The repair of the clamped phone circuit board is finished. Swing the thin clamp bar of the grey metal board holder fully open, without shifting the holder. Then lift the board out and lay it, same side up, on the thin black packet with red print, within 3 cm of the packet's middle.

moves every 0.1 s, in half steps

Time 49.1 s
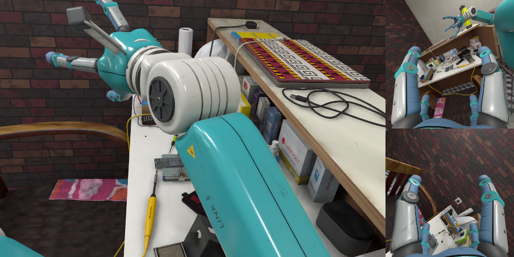C531 R472531362442506581581495559126t500427623i572500623m500572623r428500623e530568266 L360549351597507522523471407126t500573623i573500623m500427623r427500623e288611314

R500498498 L500498500
R500494498e499506506 L500494498e492494499
R500484498e500512520 L500484498e478478495
R500470500e498510530 L500470498e471460492
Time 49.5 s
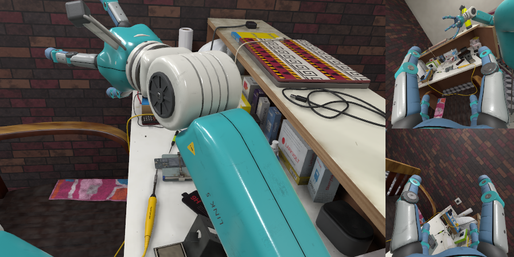C531 R472528362442506581581495559126t500427623i572500623m500572623r428500623e529570268 L360547351597507522523471407126t500573623i573500623m500427623r427500623e286609313

R500458500e498498532 L500458498e471448492
R500448498e498486532 L500450498e472440497
R500444498e500478532 L500444500e474438501
R500450500e499476524 L500450500e480444498
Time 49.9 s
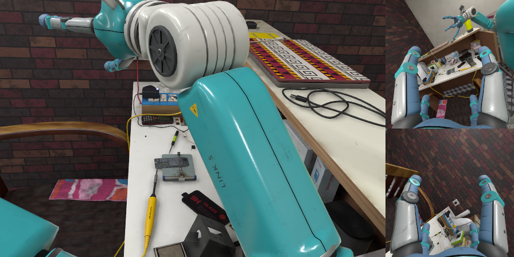C531 R472517362442506581581495559126t500427623i572500623m500572623r428500623e529567275 L360536351597507522523471407126t500573623i573500623m500427623r427500623e280596313

R500458500e496474516 L500458500e485450492
R498458498e497474512 L500458498e487454490
R498454498e496472516 L498454498e489450495
R500456500e496472516 L500456500e489450495
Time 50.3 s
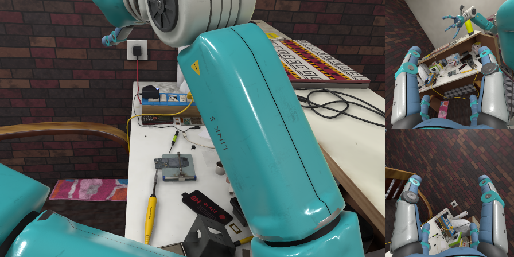C531 R472508362442506581581495559126t500427623i572500623m500572623r428500623e529561279 L360527351597507522523471407126t500573623i573500623m500427623r427500623e277584312

R500456500e496472516 L500456500e489450495
R500458500e494472513 L500458498e489452493
R500456500e494472515 L500456500e489450495
R500454498e494472517 L500456500e487450494
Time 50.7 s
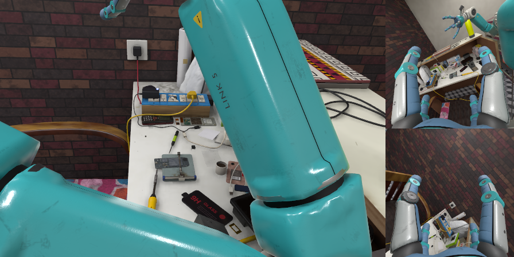C531 R472499362442506581581495559126t500427623i572500623m500572623r428500623e528554282 L360518351597507522523471407126t500573623i573500623m500427623r427500623e274573311

R500456498e494474519 L500458500e487450494
R498466500e490482515 L500466500e487456488
R498478500e488492515 L500478500e488466486
Re490504513 Le489482491
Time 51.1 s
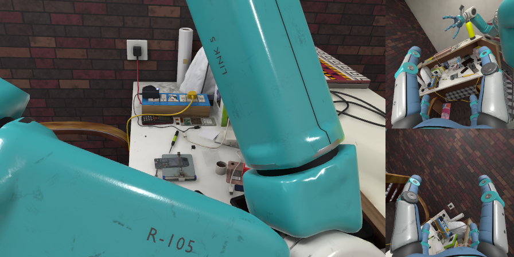C531 R472493362442506581581494559126t500427623i572500623m500572623r428500623e525550286 L360512351597507522523471407126t500573623i573500623m500427623r427500623e271563309

L500496498
hold
hold
hold
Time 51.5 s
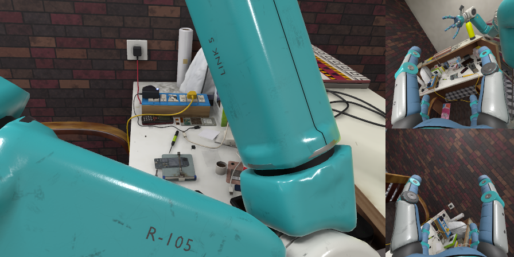C531 R472493362442506581581495559126t500427623i572500623m500572623r428500623e525551287 L360512351597507522523471407126t500573623i573500623m500427623r427500623e271563309

R502490516491494509500
R502482534480488518500
R502480553471484525500
R500480563466482530500
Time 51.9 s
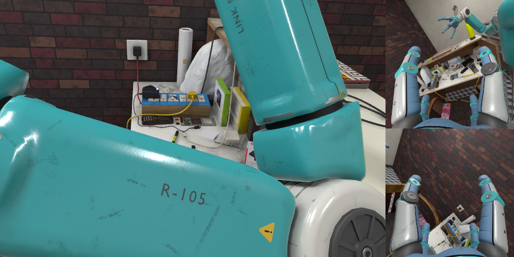C531 R472490371433511573574516565126t500427623i572500623m500572623r428500623e527544293 L360512351597507522523471407126t500573623i573500623m500427623r427500623e271563309

R502480567464484534500
R504482567463488536500
R506486567465494538500
R508488567467496540500
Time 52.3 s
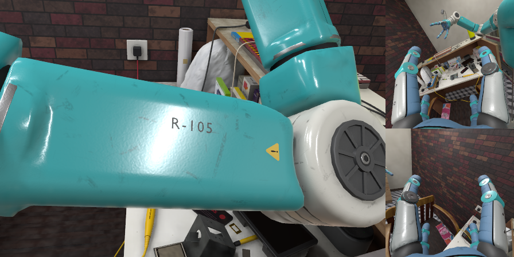C531 R472487385424510564559553561126t500427623i572500623m500572623r428500623e529535303 L360512351597507522523471407126t500573623i573500623m500427623r427500623e271563309

R510494568469498542500
R510500568472502545500
R510506568476506547500
R510510566478506548500
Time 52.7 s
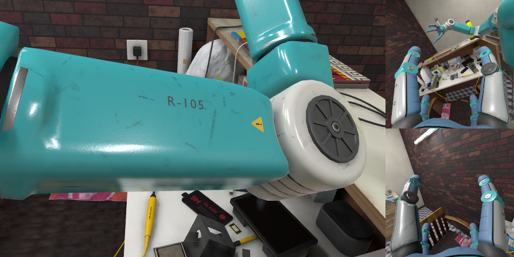C531 R474487401424497564536581546126t500427623i572500623m500572623r428500623e527535311 L360512351597507522523471407126t500573623i573500623m500427623r427500623e271563309

R510516562480508548500
R509520560484510548500
R507526555486510549500
R504526549486510547500
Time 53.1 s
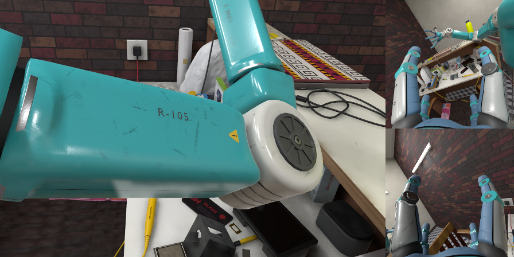C531 R476492414432479570506594533126t500427623i572500623m500572623r428500623e522542316 L360512351597507522523471407126t500573623i573500623m500427623r427500623e271563309

R503516529492508529500
R501504508
R500498498500500500500
hold
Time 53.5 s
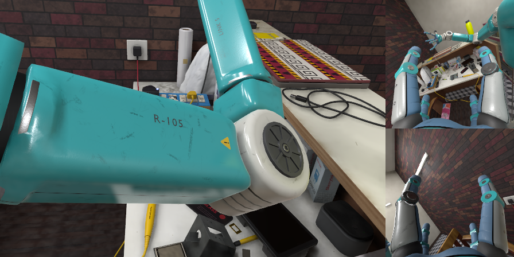C531 R476494417436475572498595531126t500427623i572500623m500572623r428500623e520546318 L360512351597507522523471407126t500573623i573500623m500427623r427500623e271563309

hold
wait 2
R500494496
hold
hold
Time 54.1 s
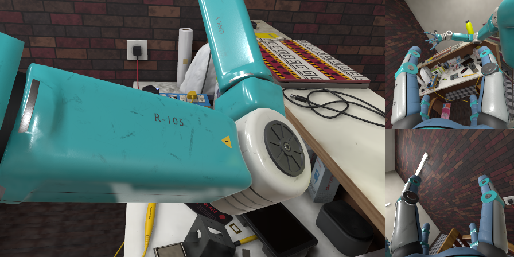C531 R476493416435476572499595531126t500427623i572500623m500572623r428500623e520545317 L360512351597507522523471407126t500573623i573500623m500427623r427500623e271563309

R500496498
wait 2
R500514518495506522500
R500530536491512543500
R501538542488514551500
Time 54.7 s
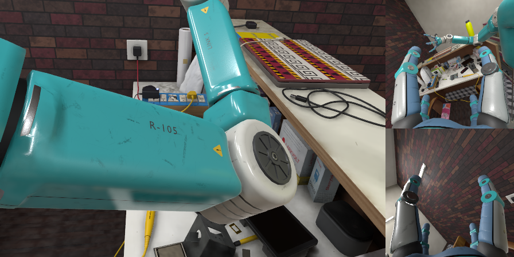C531 R477498422445467577481594527126t500427623i572500623m500572623r428500623e517549318 L360512351597507522523471407126t500573623i573500623m500427623r427500623e271563309

R501536538490514549500
R500538532490514549500
R501538528490516549500
R503538525490516549500
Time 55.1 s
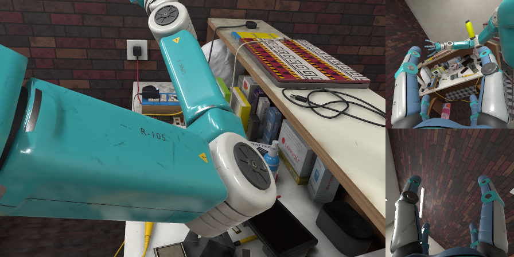C531 R477506430469458585450583523126t500427623i572500623m500572623r428500623e513555319 L360512351597507522523471407126t500573623i573500623m500427623r427500623e271563309

R505538521490516549500e489510507
R506542519488518549500e483516510
R508544517488520549500e476522511
R510546513488520549500e468528512
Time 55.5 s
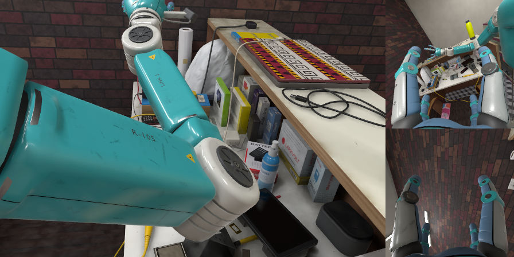C531 R480516434496459591425562525126t500427623i572500623m500572623r428500623e510558321 L360512351597507522523471407126t500573623i573500623m500427623r427500623e271563309

R513546510486520547500e462534511
R515548508486520547500e458534511
R515552508486520547500e456534513
R515554506484522546500
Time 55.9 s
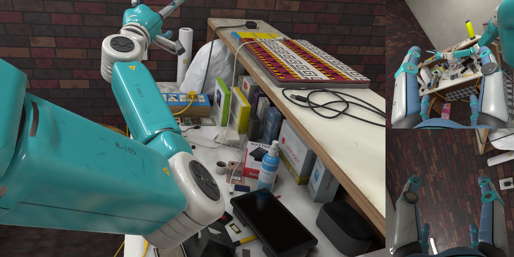C531 R483529436522473594412535531126t500427623i572500623m500572623r428500623e501565323 L360512351597507522523471407126t500573623i573500623m500427623r427500623e271563309

R516558504482522546500
R516560502482522544500
R516562500482524544500
R516566500480524544500
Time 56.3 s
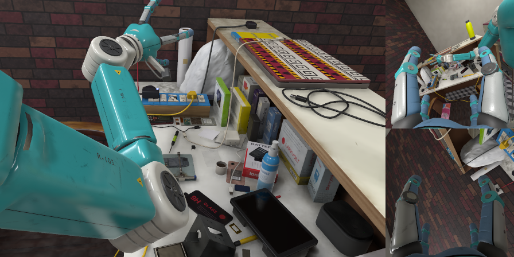C531 R487543437544498590411510544126t500427623i572500623m500572623r428500623e490571326 L360512351597507522523471407126t500573623i573500623m500427623r427500623e271563309

R514568498481524542500
R515568496481524542500
R515570496479524542500
R515570496479526542500
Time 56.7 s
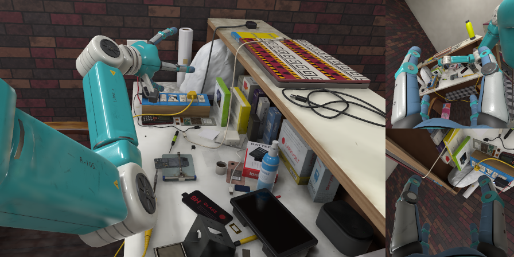C531 R491560436555527579420491559126t500427623i572500623m500572623r428500623e480574329 L360512351597507522523471407126t500573623i573500623m500427623r427500623e271563309

R515570494477528539500
R513568492477528539500
R513566490477528539500
R513562490477528539500
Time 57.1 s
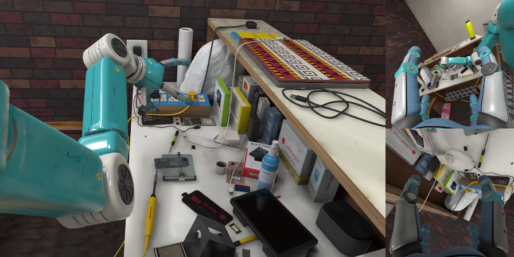C531 R494577434557557559438481577126t500427623i572500623m500572623r428500623e472573335 L360512351597507522523471407126t500573623i573500623m500427623r427500623e271563309

R515558490477528537500
R515554490477528537500
R516548488477530537500
R514542488479530538500
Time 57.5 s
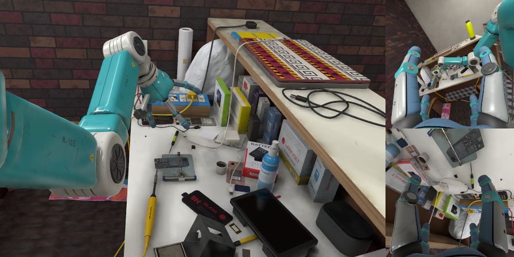C531 R497589432547580536462482591126t500427623i572500623m500572623r428500623e468568342 L360512351597507522523471407126t500573623i573500623m500427623r427500623e271563309

R514536488479532538500
R514528486481532538500
R512518485481532538500
R508510485483530538500
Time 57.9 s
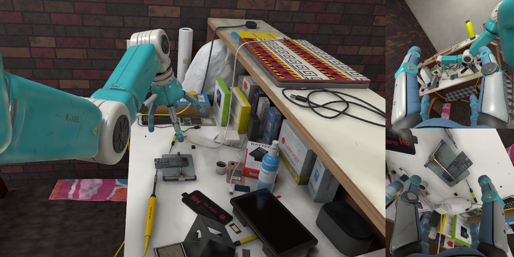C531 R499596429527595513490489599126t500427623i572500623m500572623r428500623e468558350 L360512351597507522523471407126t500573623i573500623m500427623r427500623e271563309

R504504486485530538500
R501498488488526535500
R499492492491520527500
R499494496494510515500
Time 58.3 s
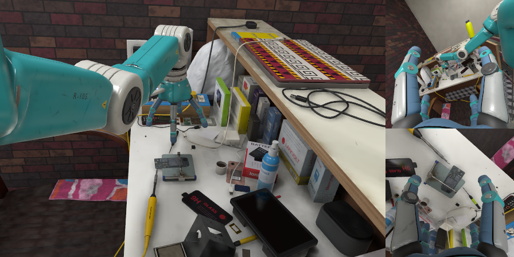C531 R498596426506600502508498600126t500427623i572500623m500572623r428500623e472547356 L360512351597507522523471407126t500573623i573500623m500427623r427500623e271563309

R498496498
hold
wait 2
Ri504500498r496500498
Ri512500494r488500494
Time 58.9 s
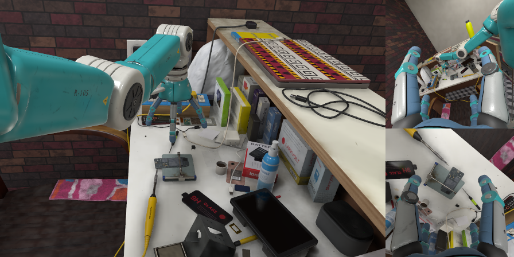C531 R498596426505600501509498600126t500427623i573500623m500572623r427500623e472546357 L360512351597507522523471407126t500573623i573500623m500427623r427500623e271563309

Ri512500494r488500494
Ri518500488r482500488
Ri515500489r485500489
hold
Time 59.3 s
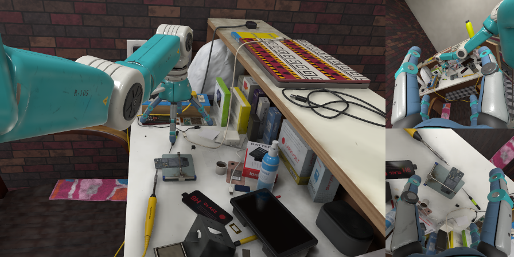C531 R498596426505600501509498600126t500427623i590500613m500572623r410500613e472546357 L360512351597507522523471407126t500573623i573500623m500427623r427500623e271563309

hold
hold
R500498498 L500498498
R500506498e504512499 L500508498e490504497
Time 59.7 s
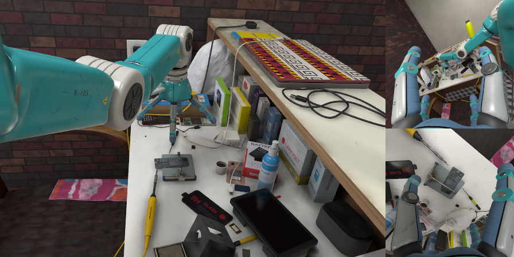C531 R498596426505600501508498600126t500427623i596500609m500572623r404500609e472546357 L360512351597507522523471407126t500573623i573500623m500427623r427500623e271563309

R500524498e506530497 L500524498e484514496
R500540498e508542497 L500540498498500500500e482528496
R500548498500502500500e508546497 L500548500e485536494
R500546498e508546497 L500546500e489536495
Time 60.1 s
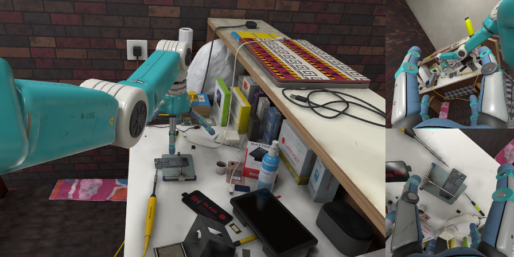C531 R498606426505600501509499600126t500427623i596500609m500572623r404500609e474554356 L360522352597507522523470407126t500573623i573500623m500427623r427500623e267568307

R500540498e506544499 L500540498e490534497
R502534500e506542499 L500536496e490532501
R500528500e506544499 L500528496e489528507
R500514498e506534499 L500512498e491514509
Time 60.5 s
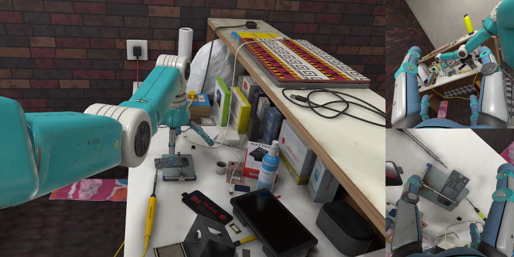C531 R498614426505600501509499600126t500427623i596500609m500572623r404500609e475563356 L360529352597507522523470407126t500573623i573500623m500427623r427500623e265575308

R500500498e504514499 Le493502505
hold
hold
L500500498
